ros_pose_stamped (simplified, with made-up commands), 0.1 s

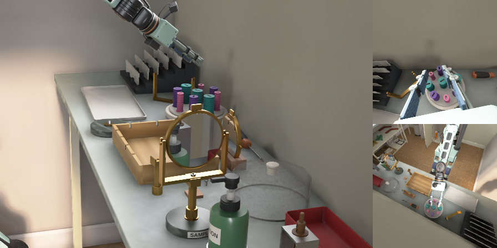R 709 225 209, 75 25 -61, 32 -95 0, 45. Base. Camera 190 -1550 678, 26 90 -35, 96 -26 3
pose: {position: {x: 0.7086, y: 0.2254, z: 0.2093}, orientation: {x: -0.885, y: -0.146, z: -0.436, w: 0.071}}
gripper: {position: 0.0450}
base: {forward: 0.0000, left: 0.0000, turn_left: 0.000}

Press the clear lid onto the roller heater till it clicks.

pose: {position: {x: 0.7112, y: 0.1734, z: 0.2163}, orientation: {x: -0.890, y: -0.115, z: -0.438, w: 0.055}}
